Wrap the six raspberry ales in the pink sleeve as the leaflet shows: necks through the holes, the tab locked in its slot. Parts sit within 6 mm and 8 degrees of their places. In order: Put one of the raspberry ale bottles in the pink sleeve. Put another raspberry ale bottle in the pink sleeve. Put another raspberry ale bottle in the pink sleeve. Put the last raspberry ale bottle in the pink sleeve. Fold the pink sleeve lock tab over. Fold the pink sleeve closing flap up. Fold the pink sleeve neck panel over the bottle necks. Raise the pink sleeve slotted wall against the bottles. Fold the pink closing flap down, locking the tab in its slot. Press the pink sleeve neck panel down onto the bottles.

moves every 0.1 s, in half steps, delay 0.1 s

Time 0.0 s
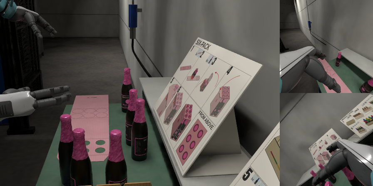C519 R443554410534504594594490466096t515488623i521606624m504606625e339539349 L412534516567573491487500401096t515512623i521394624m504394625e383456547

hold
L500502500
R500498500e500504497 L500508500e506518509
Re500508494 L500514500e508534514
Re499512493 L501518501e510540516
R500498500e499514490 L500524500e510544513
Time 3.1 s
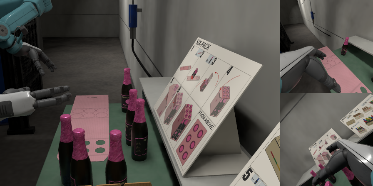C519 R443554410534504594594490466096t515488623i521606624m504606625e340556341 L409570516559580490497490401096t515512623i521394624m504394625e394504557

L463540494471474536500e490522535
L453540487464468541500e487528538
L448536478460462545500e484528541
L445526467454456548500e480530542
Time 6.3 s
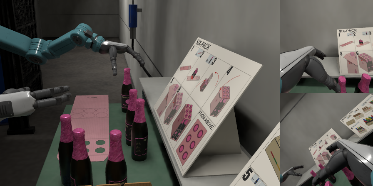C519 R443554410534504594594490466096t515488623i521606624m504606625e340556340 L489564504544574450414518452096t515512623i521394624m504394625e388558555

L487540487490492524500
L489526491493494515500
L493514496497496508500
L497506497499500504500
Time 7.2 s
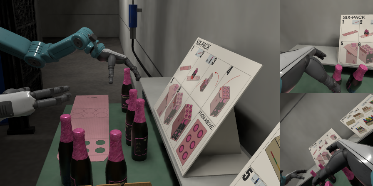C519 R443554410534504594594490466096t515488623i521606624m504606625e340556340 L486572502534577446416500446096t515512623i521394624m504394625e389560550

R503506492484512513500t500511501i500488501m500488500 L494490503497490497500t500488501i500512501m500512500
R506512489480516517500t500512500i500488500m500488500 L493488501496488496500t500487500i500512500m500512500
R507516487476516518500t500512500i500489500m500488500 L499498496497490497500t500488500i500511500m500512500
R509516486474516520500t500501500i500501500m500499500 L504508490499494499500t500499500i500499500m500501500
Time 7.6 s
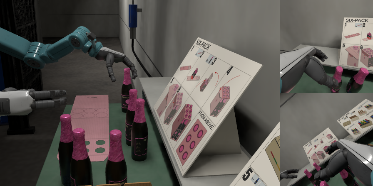C519 R444556409540518590591495460076t515501624i521591626m504593625e340553339 L485570502541574447420501440075t515498625i521409626m504408625e388562550

R507516485474518522500t500509500i500495500m500497500 L510514487t500491500i500505500m500504500
R509516483473518521500t500502500i500498500m500497500 L510516487t500498500i500502500
R510518485474516520500t500504500m500495500 L506510492t500496500m500505500
R510518485474516520500t500502500i500499500m500499500 Lt500498500i500501500m500501500
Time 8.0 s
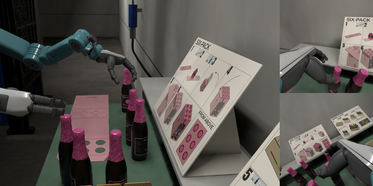C519 R446561404547544577585500448061t515510625i521585626m504586625e345547337 L487573500542574447422501438060t515490625i521415626m504415625e388563547

R509518486473518521500t501514499i500491499m500496499 L500502500t500486499i500508500m500504500
R510520487473518521500t500501500i500499500m500498500 Lt500499500i500501500m500502500
R510520487474518520500t500505500i500496500m500496500 Lt500496500i500504500m500504500
R511522489476516521500t499494500i500503500m500500501 Lt500506500i500498500m500499500
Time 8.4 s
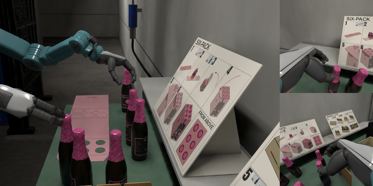C519 R448566401548564560578501437051t516516624i521581625m504582625e353551341 L487573500542574448422501438050t515484624i521419626m504418625e388563547

R511520494480514517500i500501500 Lm500499500
R511518503486510511500t500496500m500501500
R513518510490506507500 Lt500502500
R514520511
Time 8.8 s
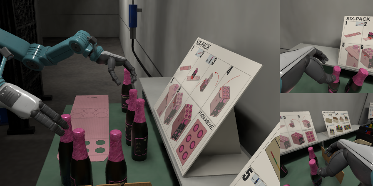C519 R450570400545575547572501430055t515512624i521582626m504582626e360555345 L487573500542574448422501438055t515488624i521418626m504418625e388563547

R510514510
hold
hold
hold
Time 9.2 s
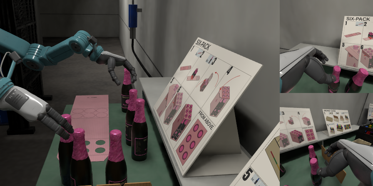C519 R452573401545577545571500430056t515512624i521582626m504582625e363558348 L487573500542574447422501438056t515488624i521418626m504418625e388563547

R504512504 L504510496
R510526510 L509524492
R518544516 L514546486
R524558521t500503500i500497500m500497500 L519560485t500497500i500502500m500503500
R525564523t500506500m500498500e511532528 L519566482t500496500m500501500
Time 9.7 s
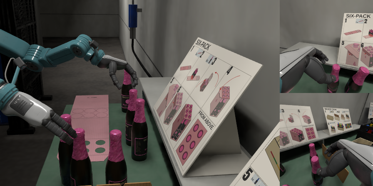C519 R455580404545577545571500430055t515512624i521582626m504582625e364563352 L489580497542574447422501438056t515488624i521418626m504418625e388564543

R522562523t500502500i500498500m500498500e510528527 L517564480t500489499i500507499m500504499
R518556519t500504500i500497500m500498500e507526524 L516558482t500499500i500501500m500501500
R514550514t500510499i500493499m500495499 L513548485t500491499i500506499m500505499
R510538510t500499500i500499500m500499500 L509534489t500504500i500499500m500501500
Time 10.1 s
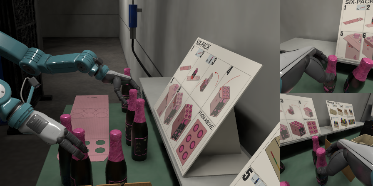C519 R459592408545577545571500430049t515515625i521579626m504580625e365567356 L493592494542574447422501438045t515481624i521423625m504421625e388566538

R507522507t500497500 L504520493
R504510504 L503510497
hold
hold
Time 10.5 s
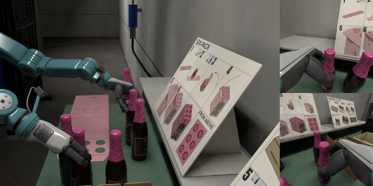C519 R461597410545577545571500430047t515516624i521578626m504578625e366570359 L494598492542574447422501438047t515484624i521422625m504422625e388566535

Rt500503500i500497500m500497500 Lt500497500i500503500m500502500
Rt500505500i500495500m500495500 Lt500495500i500505500m500504500
Rt500505500i500495500m500495500 Lm500504500
Rt500505500i500494500m500498500 Lt500496500i500505500m500504500
Rt500504500i500494500m500500499 Lt500501500i500505500m500504500
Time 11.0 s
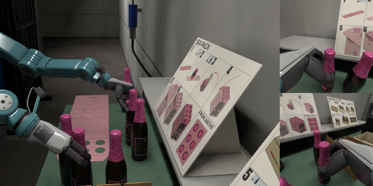C519 R461598410545577545571500430040t515519624i521574626m504575626e366570359 L494597492542574447422501438041t515481624i521426625m504425625e388566534

Rt500499500i500499500m500499500 Li500505500m500499500
Rt501510498i500493498m500495499 Li500505500
Rt502522494i499486496m500491498 L499500499t501489499i500506499m500503500
Rt503530491i499481494m500489497 Lt501479496i500512497m500508499
Lt501482497i500510497m500506499
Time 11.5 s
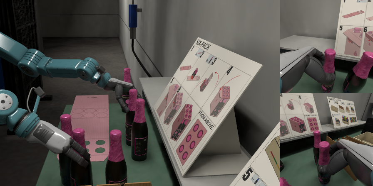C519 R461598410545577545571500430036t515522624i521570625m504574625e366570359 L494597492542574448422501438038t515481624i521431626m504426625e389566535

Rt502529491i499480494m500488497 Lt501482496i499512496m500506498
Lt501481496i499513496m500507498
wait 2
R499490499 L500490500
R499476499 L500478500
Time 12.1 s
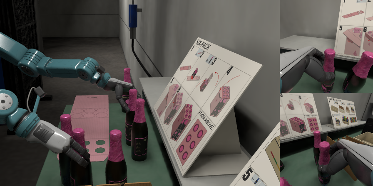C519 R461597410545577545571500430034t515522624i521570625m504574625e366570359 L494597492542574447422501438035t515479624i521431625m504427625e388566535

R500452500 L500456500t502480495
R501432501 L499440501t503477494i499515496m500508498
R504420510 L490444504499498499500t504474492i499516495m500509497
R510414521e544476513 L479460507t504472492i499517495
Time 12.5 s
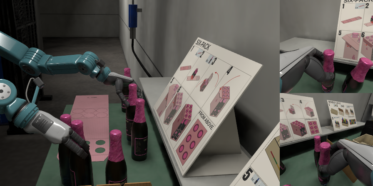C519 R461587410545577545571500430034t514522624i520569625m503573625e369567358 L494589492543574448422501438034t514479624i521432625m504428625e389565536

R518410533e555474525 L457474511500494500500t505470491i499520494m501512497e483516534
R521408538e560474536 L436484520500492500500
R519408540e562470540 L418488525500494500500
R521410538e560466542 L412490527500494500500
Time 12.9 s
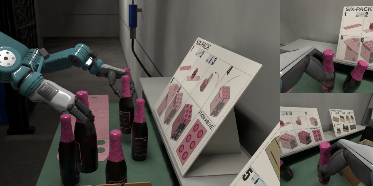C519 R465568417545577545571500430034t514522624i520569625m503573625e382561365 L484584496545574450425501434033t514479624i520432625m504429625e383570545

R519418534e555466542 L419490523499494501500
R515430530e543468536 L435492519499494501500
R510450521e531474526 L459494512500496500500
R506468511 L479496507500498500500
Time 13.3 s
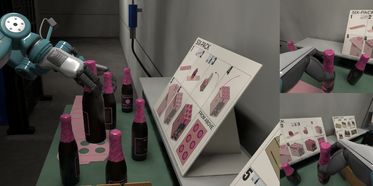C519 R469554424544577545571500430034t514522624i520569625m503573625e390556372 L469583500547574451428500431033t514479624i520432625m504429625e377575551

R501484504 L491496503
L496496501
hold
hold
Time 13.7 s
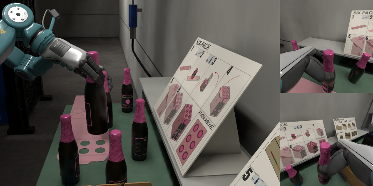C519 R470550425544577545571500430034t514522624i520569625m503573625e392554374 L466582501547574452428500430033t514479624i520432625m504429625e375576553

R499496499500502500500 B500501500
Rt505529491i500482495 B500507501
B499519503
R497496506 B497533506
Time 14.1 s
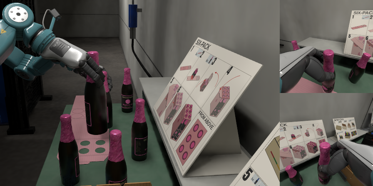C519 R470550426545577545571501429034t514522624i521569625m503573625e392554375 L466582502547574452428501430033t514479624i520432625m504429625e375576554

B496545508
B496554509
B496558510
B496558510
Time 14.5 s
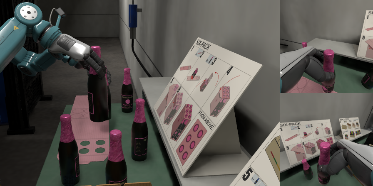C519 R468550449544577546572500431034t515522624i521569625m503573625e392554395 L463582524549574453430501429033t514479624i520432625m504429625e371576574

B496556510
B497550509
B497541507
B498529505
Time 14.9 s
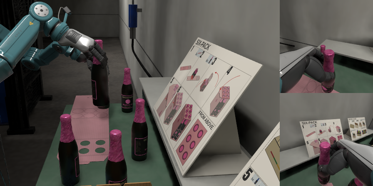C519 R466550479542577547574500433034t515522624i521569625m503573625e391554423 L458582554550573454432500427033t514479624i520433625m504429625e364576601

B499515503
hold
hold
hold
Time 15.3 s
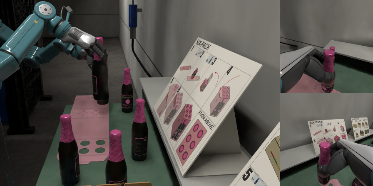C519 R465550489542577548575500434034t515522624i521569625m503573626e391554432 L456583564550574455433500426033t514479624i520433625m504429625e362576609

Lt505469490i500519494m500511496
hold
hold
hold
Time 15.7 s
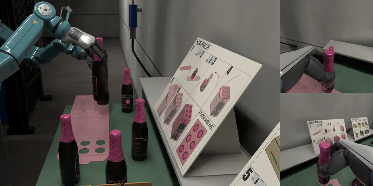C519 R465550488542577548575500434034t515522624i521569625m503573626e391554432 L456583563550574455433500426033t515479624i521432625m504429625e362576609

L491496508
L483498520500498500500
L470500541
L455502557500496500500
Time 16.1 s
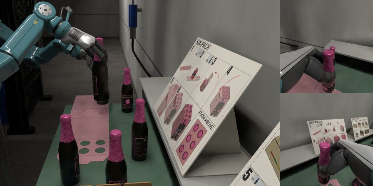C519 R465550488542577548575500434034t515522624i521569625m503573626e391554432 L455583565551574455433500425033t515479624i521432625m504429625e360576611

L451504567500496500500
L453504563500496500500e450498555
L470506543e464496538
L488512520499498501500e481500515
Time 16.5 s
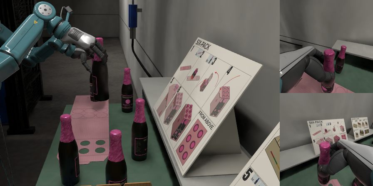C519 R465550488542577548575500434034t515522624i521569625m503573626e391554432 L445584579552574457435501424033t515479624i521432625m504429625e350577622

L511522494e502506490
L527528479e516510473
L529526475e517508472
L520516483e514504480
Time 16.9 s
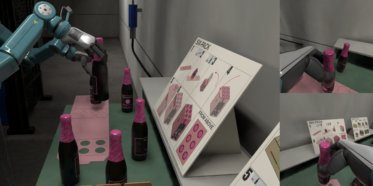C519 R465550488542577548575500434034t515522624i521569625m503573626e391554432 L448590578552574456436500423033t515479624i521432625m504429625e350579619

L509506492e507502490
L501500496e503502497
hold
hold
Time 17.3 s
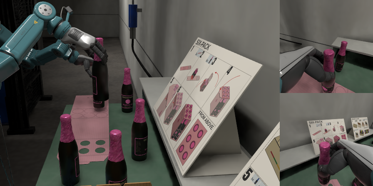C519 R465550488542577548575500434034t515522624i521569625m503573626e391554432 L450592576552574457436500423033t515479624i521432625m504429625e351579618

Rt502530490m501489496 L499496501
hold
hold
L503502500
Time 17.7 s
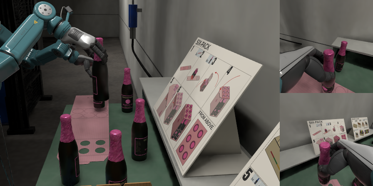C519 R465550488542577548575500434034t514522624i521569625m504573625e391554432 L450592576552574457436500423033t515479624i521432625m504429625e351579618

L507508499
L511512497
L511514497
Rt505529490 L506512497
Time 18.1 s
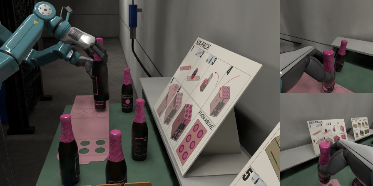C519 R465550488542577548575500434034t514522624i521569625m504574625e391554432 L452594576552574457436500423033t515479624i521432625m504429625e352579617

L501512499t502476494i500514496m501508497
Lt501492499i500505499m500503499
Lt500501500i500499500m500499500
Lt500501500
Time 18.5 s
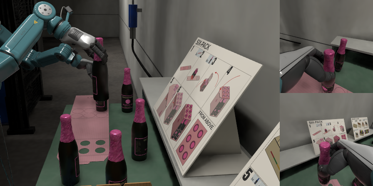C519 R465550488542577548575500434034t515522624i521570625m504573625e391554432 L453596576552573456436500423034t515480625i521432625m504429625e352580616

Lt500501500i500498500m500498500
Lt500501500i500498500m500497500
L499502501t500504499i500493500m500494500
Lt499504499i500492500
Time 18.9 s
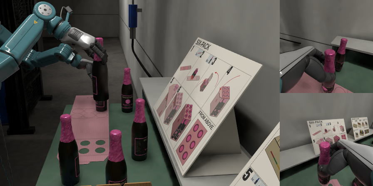C519 R465550488542577548575500434034t515522624i521570625m504573625e391554432 L453596576552574457436500423040t516483625i521430626m504427625e352580616

Lm500497500
Lt499500500
Lt499498500
hold
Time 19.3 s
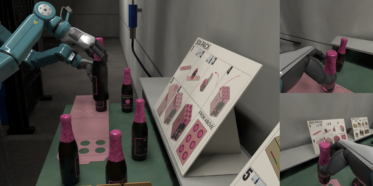C519 R465550488542577548575500434034t515522624i521570625m504573625e391554432 L453597576552574457436500423050t515486624i521422626m504422625e352580616

Lt500497500
hold
Lt500497500
L499498501t500501500i500497500m500497500
R499498504500498500500 L493488507t500503500i500496500m500496500
R497504511 L483472514
R493516530500496500500 L471450522t500502500
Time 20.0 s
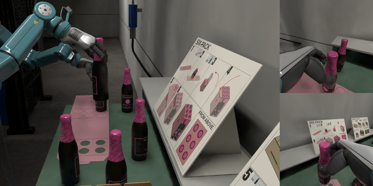C519 R465550489541577548576500434034t515522624i521570625m504573625e391554432 L452595577552574457436500423053t515487624i521419626m504419625e351580616

R488528548500494500500 L464434532e490478541
R484540569500492500500 L477432531e501472535
R483548583500492500500 L500438525501500501500e517472520
R483554589500490500500 L529438522503500503500e540468503
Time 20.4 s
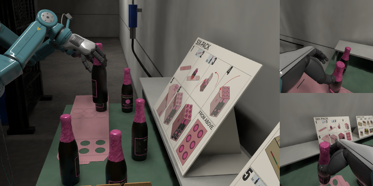C519 R462558501539577550578500438034t515522624i521570625m504573625e391558437 L446582583552574457436500423055t515488624i521418626m504418625e350576623

R483552589500490500500 L552434522503498503500e555460494
R482554587500488500500 L562432521503498503500
R481552589501488499500 L561436519503500503500
R482554587501488499500 L545452515
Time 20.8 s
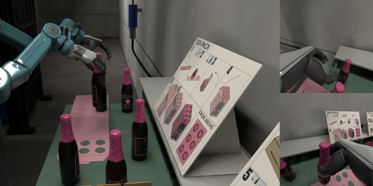C519 R458570521535578553583500445034t515523624i521570625m504573625e391563448 L458568588551576459437500422055t515488624i521418626m504418625e360568623

R483554589500488500500e495516552 L527472510501500501500
R485554588500488500500e495512552 L511486506
R486554586501490499500e494512556
R492552578501492499500
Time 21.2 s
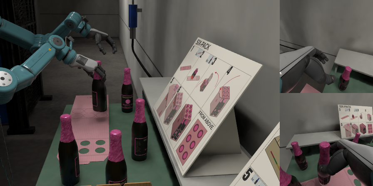C519 R455583540530577556588500452034t515523624i521570625m504573625e390568460 L463562589549577459437500423055t515488624i521418626m504418625e367562621

R496546568
R499532548500498500500
R500518528
R501506510
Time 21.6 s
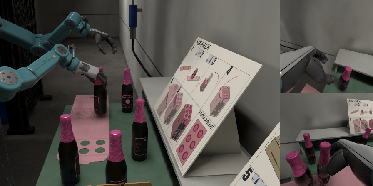C519 R454592553529577557589500455034t515523624i521570625m504573625e388570471 L463562589550577459437500423055t515488624i521418626m504418625e367562621

R500500503
hold
hold
hold
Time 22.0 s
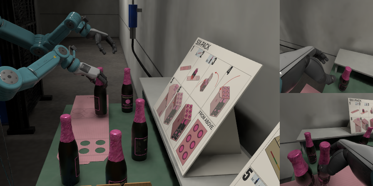C519 R455593554529577557589500455034t515523624i521570625m504573625e387570473 L463562589550577459437500423055t515488624i521418626m504418625e367562621

hold
hold
R499496499
hold
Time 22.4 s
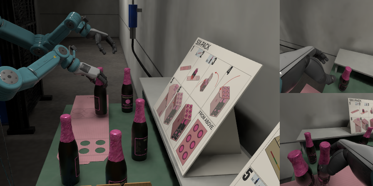C519 R455593554529577557589500455034t515523624i521570625m504573625e387570473 L463562589550577459437500423055t515488624i521418626m504418625e367562621

R500496497
hold
hold
R499500504
